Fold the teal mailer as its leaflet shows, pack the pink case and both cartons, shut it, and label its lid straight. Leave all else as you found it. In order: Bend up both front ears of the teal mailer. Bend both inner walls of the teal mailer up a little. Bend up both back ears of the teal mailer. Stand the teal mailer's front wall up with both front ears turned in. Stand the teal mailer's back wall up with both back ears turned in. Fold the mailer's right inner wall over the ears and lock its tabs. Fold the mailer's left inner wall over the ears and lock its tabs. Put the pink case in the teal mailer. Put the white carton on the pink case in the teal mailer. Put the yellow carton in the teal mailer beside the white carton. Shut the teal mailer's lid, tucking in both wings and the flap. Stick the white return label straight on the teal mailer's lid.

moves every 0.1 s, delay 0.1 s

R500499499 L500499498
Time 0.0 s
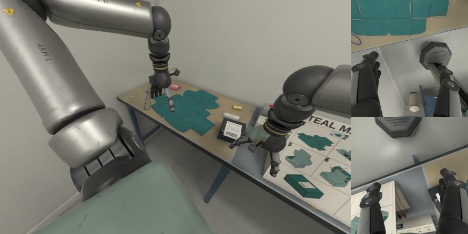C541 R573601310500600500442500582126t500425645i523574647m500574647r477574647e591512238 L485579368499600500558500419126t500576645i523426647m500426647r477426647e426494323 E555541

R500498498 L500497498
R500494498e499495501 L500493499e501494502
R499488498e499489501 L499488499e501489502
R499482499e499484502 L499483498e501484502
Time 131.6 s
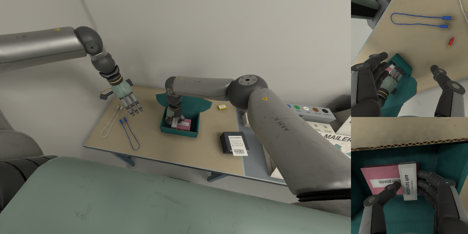C556 R500664353500600503402500519043t500469645i523529647m500529647r477529647e553561311 L444621349518598492446517583095t500557645i523445647m500445646r477445646e380535304 E511556

Rt500487500i500512499m500512499r500512499
Rt500487500i500512500m500512500r500512500
Rt500487500i500512500m500512500r500512500
Rt500487500i500512500m500512500r500512500
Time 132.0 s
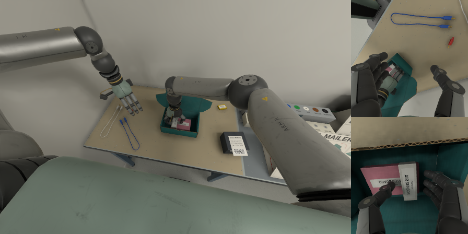C556 R500664353500600503402500519070t500455645i523543647m500543646r477543647e553561311 L444621349518598492446517583095t500557645i523445647m500445646r477445646e380535304 E511556

Rt500488500i500511500m500511500r500511500
Rt500493500
hold
hold
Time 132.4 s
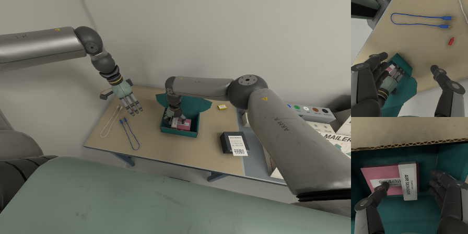C556 R500664353500600503402500519093t500444645i523554647m500554647r477555647e553561311 L444621349518598492446517583095t500557645i523445647m500445646r477445646e380535304 E511556

hold
hold
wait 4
R501491498
R501477498502500499500
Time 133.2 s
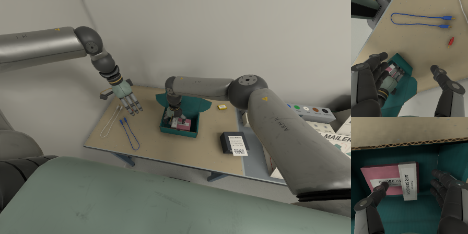C556 R500663353500600503402500519094t500443645i523555647m500555646r477555647e553561311 L444621349518598492446517583095t500557645i523445647m500445646r477445646e380535304 E511556

R502465498503500499500
R504458498504500499500
R516464495504499500500e521468501 Le502499502
R535477491503497500500e537469499
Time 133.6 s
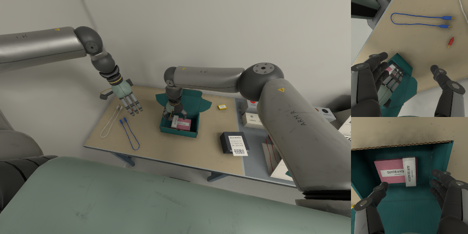C556 R503647353502600509402500518094t500443645i523555647m500555646r477555647e561549312 L444621349518598492446517583095t500557645i523445647m500445646r477445646e380535304 E511556

R549490488502497500500e545482496
R553497486501497500500e551490492 L502499499
R553500486501496500500
R553499486501496500500
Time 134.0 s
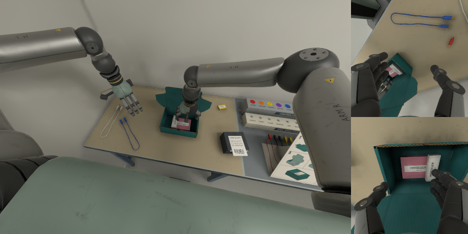C556 R524645347501599512401500512094t500443645i523555647m500555646r477555647e583542309 L444621349518598492446517583095t500557645i523445647m500445646r477445646e380535304 E511556

R552499486501496500500
R553500486501496500500
R553500486502496500500
R554499487502496500500
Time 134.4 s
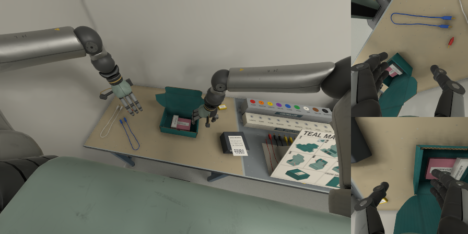C556 R548645342500599514400499506094t500443645i523555647m500555646r477555647e605541299 L443621349518598492446517583095t500557645i523445647m500445646r477445646e380535304 E511556

R553499491501496500500
R553500499501495499500
R548500512502495499500
R541500528502494500500
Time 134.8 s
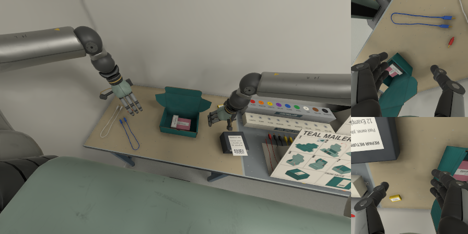C556 R570645343499599517400500499094t500443645i523555647m500555646r477555647e620541287 L443621349518598492446517583095t500557645i523445647m500445646r477445646e379535304 E511556

R531499541502494500500e498499502
R522499547503495500500e487501513
R516499550503495500500e481503518
R515499550503494500500
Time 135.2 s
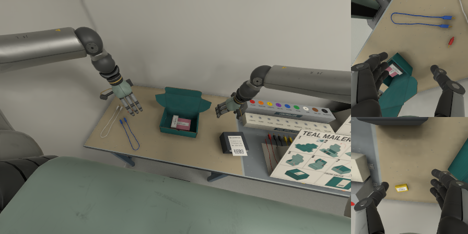C556 R581646363497598520400499490094t500443645i523555647m500555646r477555647e616542291 L443621349518598492446517583095t500557645i523445647m500445646r477445646e379535304 E511556

R516500550503494499500
R516501550503495499500
R513512541502496500500
R509530528502497500500
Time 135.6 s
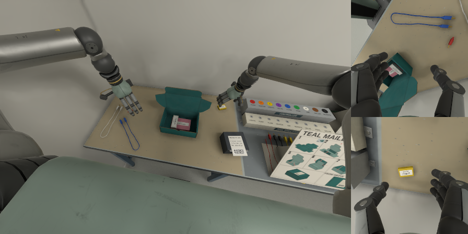C556 R587648384495597522402499482094t500443645i523555647m500555646r477555647e604548300 L443621349518598492446517583095t500557645i523445647m500445646r477445646e379535304 E511556

R505532514
R502517504
hold
R501499497
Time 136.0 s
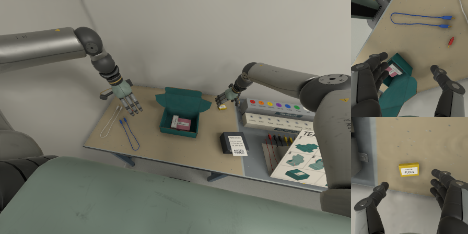C556 R588656388495597523402500481094t500443645i523555647m500555646r477555647e598555302 L443621349518598492446517583095t500557645i523445647m500445646r477445646e379535303 E511556

hold
R501506499498500499500t500506500i500497500m500496500r500497500
R500518499495499499500t500510500i500493500m500493500r500493500e471516512
R499526500493499499500t500512500i500490500m500490500r500490500e456527514
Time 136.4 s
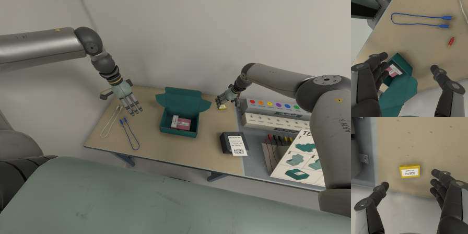C556 R588660389496598520402500480087t500447645i523553647m500552646r477553647e593558305 L443621349518598492446517583095t500557645i523445647m500445646r477445646e379535304 E511556

R499526500493500498500t500509500i500488500m500488500r500489500e446538513
R498518500496500499500i500488500m500488500r500488500e457535506
R498512498t500504500i500488500m500488500r500488500
R501506497t500504500i500488500m500488500r500488500
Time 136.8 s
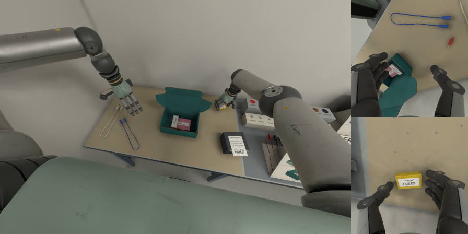C556 R588669389497599512402500480066t500455645i523539647m500539646r477540647e578570308 L443621349518598492446517583095t500557645i523445647m500445646r477445646e380535303 E511556

Rt500506500i500488500m500489500r500488500
Rt500508500i500495500m500495500r500495500
Rt500510500i500495500m500495500r500495500
Rt500502500i500499500m500499500r500499500
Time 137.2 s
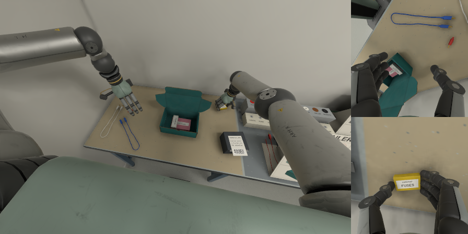C556 R588670389497599512402500480054t500460646i523532647m500532647r477531647e577571308 L443621349518598492446517583095t500557645i523445647m500445646r477445646e379535304 E511556

Rt500504499i500497499m500496499r500497499
Rt500507499i500496499m500494499r500495499
hold
Rt500509499i500495500m500494499r500495499
Rm500494499
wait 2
R501490497
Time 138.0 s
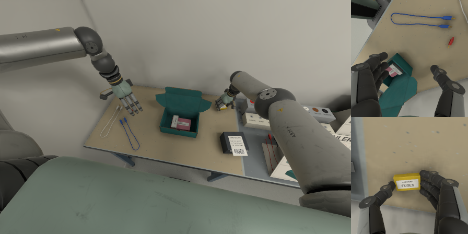C556 R588670389497599512402500480053t500460645i523531647m500531647r477530646e577571308 L443621349518598492446517583095t500557645i523445647m500445646r477445646e380535304 E511556

R501477496
R501462495
R499455490e527467497
R496459479500502500500e538470489
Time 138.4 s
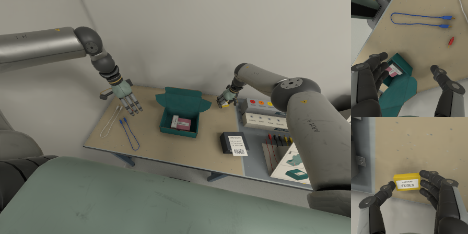C556 R588656388498599513402500480053t500460645i523530647m500531647r477530646e588557307 L443621349518598492446517583095t500557645i523445647m500445646r477445646e379535303 E511556

R492468469500503500500e544476483
R489479460500504500500
R486490453500505501500
R485496450501505501500
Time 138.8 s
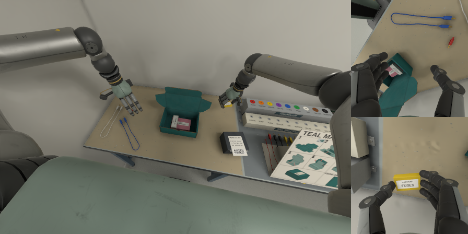C556 R583646372499599514401501486053t500460645i523530647m500531647r477530646e609549296 L443621349518598492446517583095t500557645i523445647m500445646r477445646e379535304 E511556

R485498450501505500500
R483499449501505500500e523498480
R482499449500505501500
R475499455500505501500
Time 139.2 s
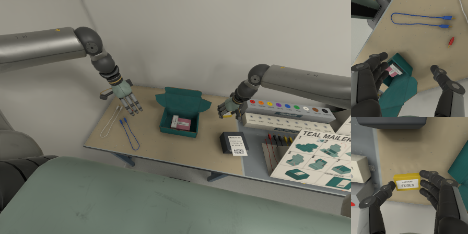C556 R576645350500599517400501494053t500460645i523530647m500531647r477530646e621548287 L443621349518598492446517583095t500557645i523445647m500445646r477445646e379535304 E511556

R467499463501506501500e498498502
R458499477501506500500e484496515 Le503501503
R452499491501506500500e471498526
R450500501501506500500
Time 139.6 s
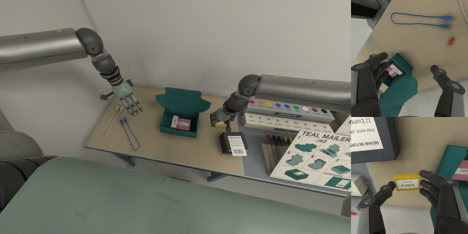C556 R559645340501598518400501504053t500460645i523530647m500531647r477530646e615547292 L443621349518598492446517583095t500557645i523445647m500445646r477445646e379535304 E511556

R449498508501505500500
R450499509501505500500
R451499510501505500500
R451499510501505501500e451500523
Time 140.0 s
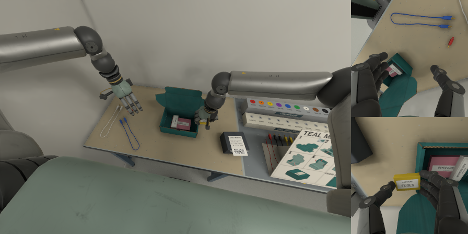C556 R537645344503598520401501512053t500460645i523530647m500531647r477530646e597549304 L443621349518598492446517583095t500557645i523445647m500445646r477445646e380535304 E511556

R451500510502505501500e450492519
R459509509501504500500e453501515
R469522506499503500500e464514510
R483532503498502501500e476521505
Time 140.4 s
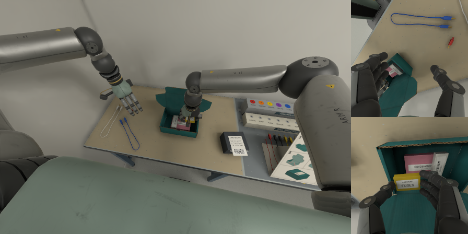C556 R519650348504598519402501518053t500460645i523530647m500531647r477530646e578550310 L444621349518598492446517583095t500557645i523445647m500445646r477445646e380535304 E511556

R496537500497500501500e489528501
R502530499497500502500e497527499
R502521498498500501500
R501509499
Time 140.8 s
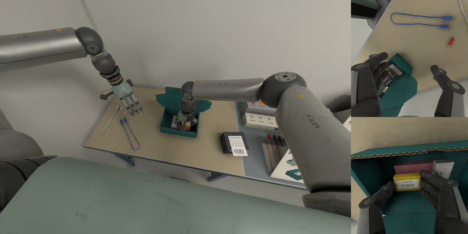C556 R517663349503599515402500519053t500460645i523530647m500531647r477530646e574560310 L444621349518598492446517583095t500557645i523445647m500445646r477445646e380535304 E511556

hold
hold
hold
hold
hold
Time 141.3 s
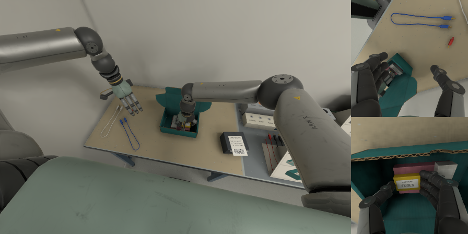C556 R517664349503599515402500519053t500460645i523530647m500531647r477530646e574560310 L444621349518598492446517583095t500557645i523445647m500445646r477445646e380535304 E511556

Rt500506499i500497499m500496499r500497499 L507495503500501500500t500496500i500501499m500503500r500503500
R500499499t500501500i500499500m500499500r500499500 L512491507499502499500t500495500i500503499m500505500r500505500
R500499499t500499500i500501500m500501500r500501500 L515489508499503499500i500504500e514490512
L515490508499503499500t500496500i500501500m500502500r500502500e515486511
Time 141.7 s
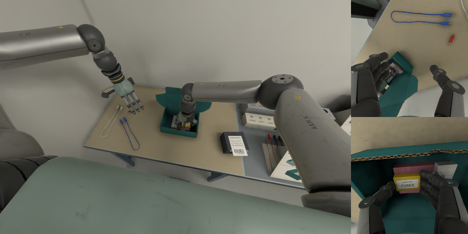C556 R517664349503599515402500519055t500459645i523530647m500531647r477530646e574560310 L447619351518598490448518583089t500554645i523447646m500448646r477448646e384533307 E511556

Rt500499500i500502500m500501500r500502500 L514490508499502499500t500501500i500502500m500501500r500501500e514488510
Rt500499500m500502500 L514489508499502499500t500502500i500501500m500501500r500501500
Rt500496500i500505500m500504500r500504500 L514489508499502499500t500498500i500503500m500503500r500503500
R500498499t500492500i500511500m500511500r500511500 L515490508499502498500t500499500i500501500m500501500r500501500
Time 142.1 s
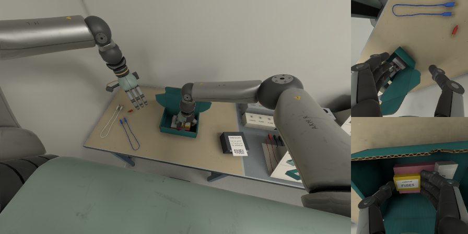C556 R517664349503599515402500519058t500458645i523532647m500533647r477532646e574560310 L453615355520597488451520585087t500554645i523449646m500449646r477449646e390528311 E511556

R500496499t500490500i500515500m500514500r500515500 L515490508499503498500
R500491498501500500500t500488500i500515500m500515500r500516500 L514490508499503499500i500499500m500499500r500499500
R500477498503500500500t500492500 L514489508499502499500
R501463498504500500500t500496500 L515489508499502499500e518490509
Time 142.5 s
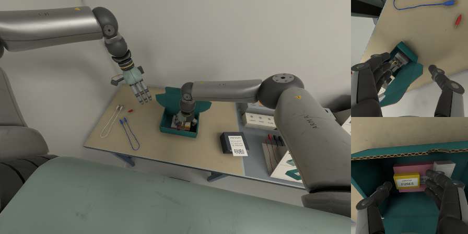C556 R517661348503599516402500519082t500448645i523547647m500547647r477547647e575558310 L459611359521597485455523586085t500553645i523450647m500450646r477450646e396526315 E511556

R504456496503498500500t500500499r500502500 L515490508499502499500e520486508
R508456493502495501500t500502500 L514490508500502499500e519490508
R515460488500490504500 L514490508499503499500e518493508
R521464484498485506500 L515489508499503498500
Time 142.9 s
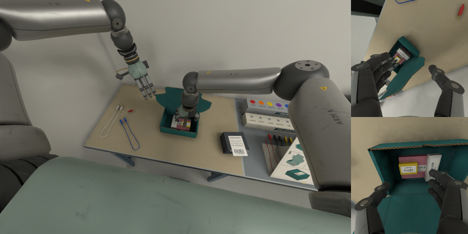C556 R519643347501598521401498513086t500447645i523550647m500550647r477550647e585546308 L465607364522596483458525587085t500553645i523450647m500450646r477450646e403521319 E511556

R525466482497483506500t500501500 L515489508499502499500
R525468482497483506500 L515490507499502499500
R524468482497483507500 L514490507499502499500
R523468483497484507500 L513491508499502499500
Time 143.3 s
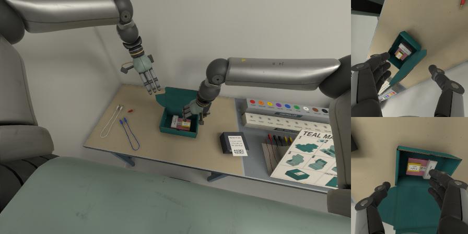C556 R528628339487598516401489488085t500448645i523550647m500550647r477550647e605540298 L471602368524595480462528588085t500553645i523450647m500450646r477450646e411519322 E511556

R521468489497483506500e531486476 L514492508500502499500
R520470496496483506500e522485480 L515494507500502499500
R517471508496483505500 L514496507499502499500
R513473519497483504500 L513498506
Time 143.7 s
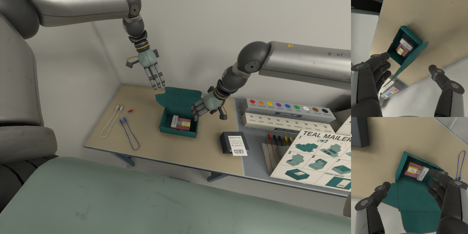C556 R537614336475597506409479464085t500448645i523550647m500550647r477550647e615533290 L477599372525595479465529589085t500553645i523450647m500450646r477450646e419518325 E511556

R510475530498482503500 L513500506
R507476537498482503500e472478515 L513501506
R506476541498483502500e461472518 L512501505
R504477542499483502500e451473520 L512501504
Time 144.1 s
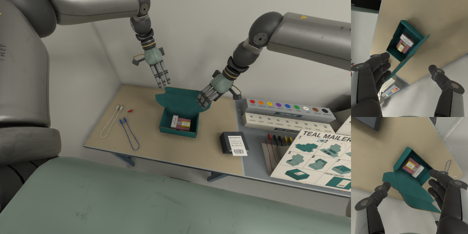C556 R541604350469595495424472442085t500448645i523550647m500550647r477550647e605524294 L483600375525594478466530589085t500553645i523450647m500450646r477450646e426519326 E511556

R495484539500487502500e445481522 L512502503500500499500
R487492537500492501500e441493523 L512503503
R480501532500496500500 L512503504
R477506526 L511502504
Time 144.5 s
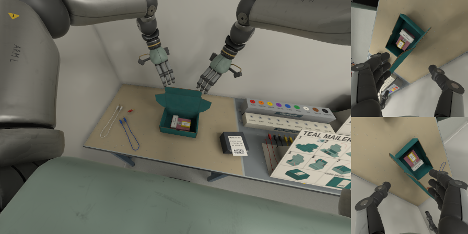C556 R538598367469594488436469430085t500448645i523550647m500550647r477550647e581519303 L488601378525594478466530589085t500553645i523450647m500450646r477450646e432520328 E511556

R485504514501500500500 L507500501
L503499498
R501499497
L501499497
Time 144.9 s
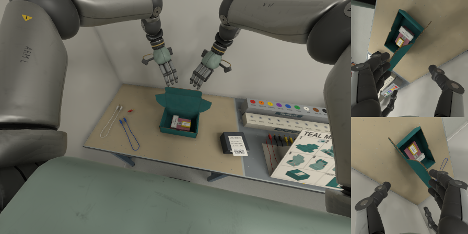C556 R533599372469594488436470429085t500448645i523550647m500550647r477550647e574521305 L491601378525594478466530589085t500553645i523450647m500450646r477450646e435520328 E511556

hold
hold
R500501499
R500501498 L499501498
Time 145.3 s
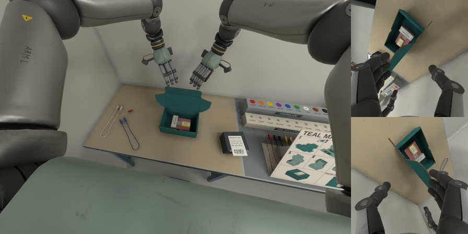C556 R533600373469594488436470429085t500448645i523550647m500550647r477550647e574521305 L491601379525594478466530589085t500553645i523450647m500450646r477450646e435520328 E511556

hold
hold
hold
hold
R499506498 L500506501
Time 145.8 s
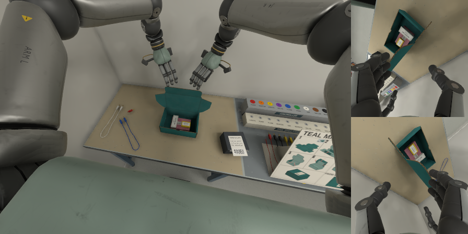C556 R533600373469594488436470429085t500448645i523550647m500550647r477550647e574521305 L491602379525594478466530589085t500553645i523450647m500450646r477450646e434521328 E511556

R498513497 L499512502
R498514493 L498513497
R498511487 L497511490
R498512477502501500500m500499500 L495511478502498499500
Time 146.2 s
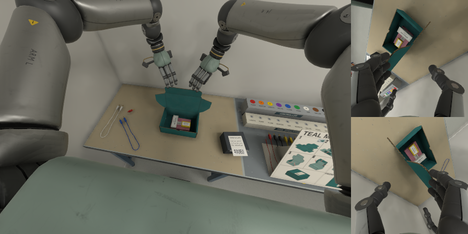C556 R532605371468594488436470430087t500448645i523551647m500552646r477550647e578524305 L490606379526594478466530589086t500553645i523449646m500449646r477450646e432523329 E511556

R497514469504503501500 L493513470504496497500
R498515470506506502500m500497501 L493514471505494495500i500501500
R499515475508507503500m500496501 L493514477506493495500m500503501e456513488
R500517481510508504500m500495501 L494515483507492494500m500504501
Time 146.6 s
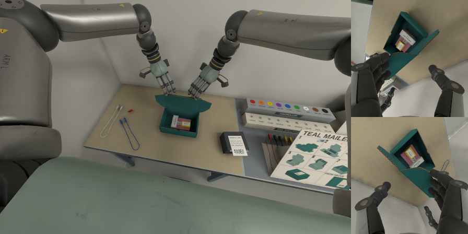C556 R531610360466594496432473432088t500448645i523551647m500554646r477550647e599529300 L487612368532594485462527588088t500553645i523449646m500447646r477450646e410529325 E511556

R502517486510509504500 L495515488507491492500
R503517488511510505500m500494500 L494517491508490491500m500505501
R504518490512511505500m500493500 L493517494509490491500
R507517491513511505500 L491516495510489491500
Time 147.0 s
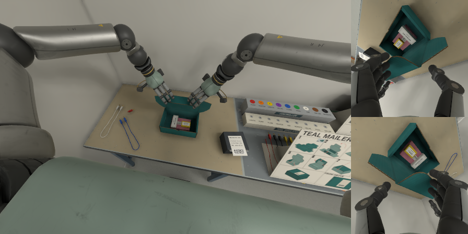C556 R531618355460590516425478438086t500448645i523551647m500552646r477550647e614538292 L485620363543590501453522585087t500553645i523449646m500448647r477450646e393538317 E511556

R509516492512511506500 L490515496509488490500
R508513493505511509500 L492512497502489490500m500505500
R505509495499510512500m500494501 L495508497494491489500t500499500
R503507496496509514500 L497506497491492488500
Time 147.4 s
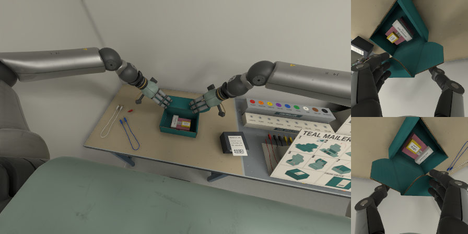C556 R534623353454583533418475448085t500448645i523551647m500550646r477550647e625547283 L482625363555582515442524578085t500553645i523449646m500450647r477450646e382546309 E511556

R502508495496509514500e514516486 L498507497491492488500
R500509494497509515500 L499507495492492487500m500501500
R499509493498508516500 L499507494492491486500
R498509492498508517500t500502500 L499508493492491485500m500499500
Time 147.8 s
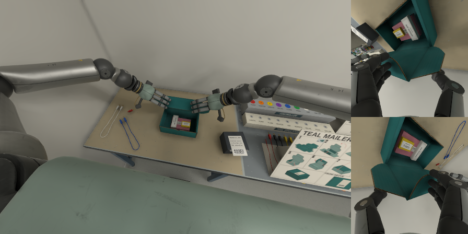C556 R534626352442573536420455460085t500446645i523551647m500549647r477550647e631555275 L481628361568572512440545566083t500553645i523449646m500452647r477450646e377552303 E511556

R497509493498508518500t500503500m500497500 L500508493493492485500i500502501m500498500
R496510494500508518500m500498500 L502509494494493484500t500498500
R496510494502508518500t500503500m500499500 L503509494495493482500m500498500
R495509494503508518500t500503500 L503509492496493482500
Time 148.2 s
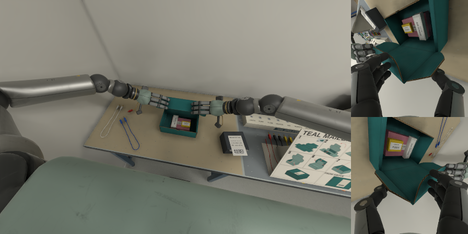C556 R533629350430556543430436469083t500447645i523551647m500548647r477550647e635565266 L481631359581556515446564554085t500553645i523448647m500451647r477450646e373559298 E511556

R494509495503507518500m500499500 L503509492497493482500i500503500e498514494
R494508496503503517500m500500499 L504509493497497483500
R494508497504499515500i500499500m500501500 L506509493497502485500
R493509499504497514500m500501500 L509510493497504486500
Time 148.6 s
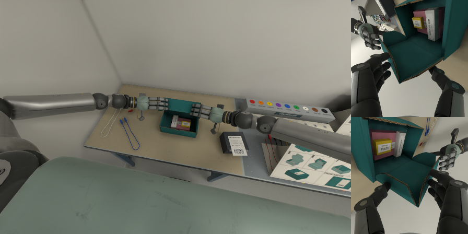C556 R532633348422536551445422471082t500449644i523551647m500549646r477550647e635575261 L482634358592535519460578548084t500552645i523449647m500450647r477450646e373565296 E511556

R493508499504495512500t500501501i500498499m500501500 L509509494499505487500
R495508496505492505500 L507509493502509493500t500499501
R497508494506489496500t500500501e496496512 L503509492506512501500
R498507494506487492500i500499500 L502508492509513505500
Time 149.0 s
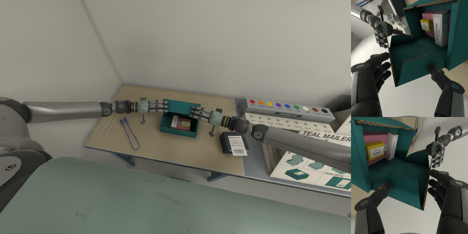C556 R530636347414524545457418461084t500449645i523550646m500551646r477550647e633578263 L483637356597524511474582552083t500551645i523449647m500450647r477450646e376569299 E511556

R497507494506487491500 L502508492510513507500
R497507495505489489500 L502507493509511509500t500501500
R497506495504491487500t500499500i500501501 L503506494508508511500
R497505495504492486500 L503506494508507512500t500501500
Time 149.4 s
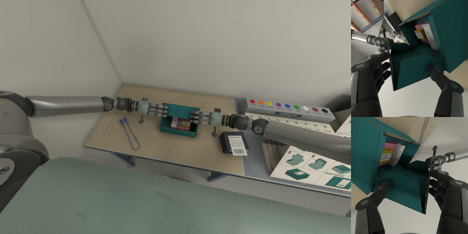C556 R529639344412535533452429448085t500448645i523549646m500551646r477552646e632573267 L483641353594534499475571566084t500551645i523449647m500449647r477449646e377565302 E511556

R497505494504492486500m500498501 L502506493508507512500t500501500
R497505495504492486500r500498500 L503506493508507512500t500501500i500502500
R497505495503493486500t500501500 L503506493508507512500i500501500r500502501e508486512
R497504495503494486500 L503506494508506513500i500499500m500502500e508485511
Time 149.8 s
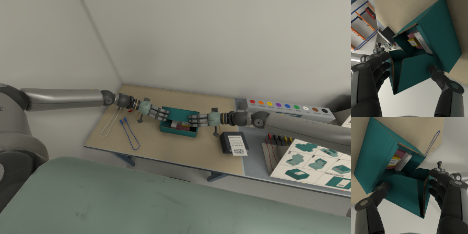C556 R528642342418551527445443440086t500446645i523551647m500551647r477552646e631567272 L483643350586550496470557577086t500553645i523451647m500449647r477448646e379559305 E511556

R498504496503495485500t500502500r500497501 L502506495507505513500r500503501
R498504496502495485500t500503500 L502506495507505513500r500504501
R497505496502495486500m500501500 L502506495507504514500r500505501
R498505496502496486500 L501505495507503514500r500506501
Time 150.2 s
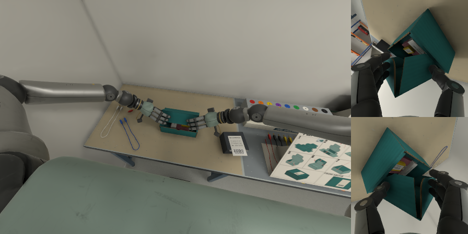C556 R528645340429566524438457434085t500446645i523551647m500549647r477552647e629562277 L483647349576565497467543584086t500553645i523450647m500449647r477446646e381555308 E511556

R498504496502496486500t500503500r500496500 L501505495507503512500r500507501
R499502498501497491500t500503500 L501503497504503508500m500499500
Lm500499500r500506500
Rt500503500 Lr500506500
